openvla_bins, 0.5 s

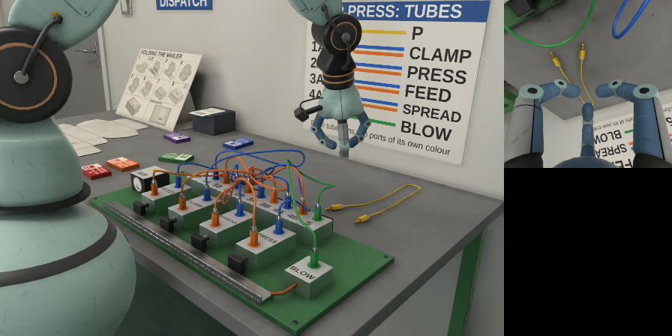R 192 -38 927, 16 83 53, 8 -54 84, 26, tips 0 -21 133, 18 10 133, -19 10 133. Base. Camera 406, 0 -94 -34

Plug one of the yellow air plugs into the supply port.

128 169 143 90 69 123 47 128 128 128 128 128 128 128 128 128 128 128 128
